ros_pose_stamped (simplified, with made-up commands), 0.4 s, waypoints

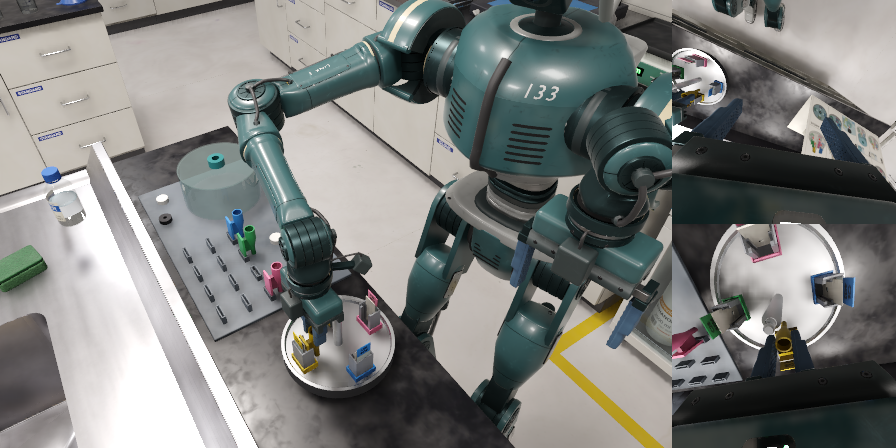R 462 -59 89, 0 0 -100, 16 99 0, 21. L 334 249 325, 0 0 -100, 0 100 0, 110. Base. Camera 771 355 797, -49 -55 -67, -73 68 -3
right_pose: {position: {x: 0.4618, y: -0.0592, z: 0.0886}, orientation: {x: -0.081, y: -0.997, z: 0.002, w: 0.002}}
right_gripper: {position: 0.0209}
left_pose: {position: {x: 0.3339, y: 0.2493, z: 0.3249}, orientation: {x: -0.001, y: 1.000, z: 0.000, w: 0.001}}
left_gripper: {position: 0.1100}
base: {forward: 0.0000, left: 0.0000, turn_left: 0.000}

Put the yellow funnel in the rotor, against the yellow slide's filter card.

right_gripper: {position: 0.0364}
left_pose: {position: {x: 0.3341, y: 0.2493, z: 0.3248}, orientation: {x: -0.001, y: 1.000, z: 0.000, w: 0.001}}
base: {forward: -0.0001, left: -0.0001, turn_left: 0.000}
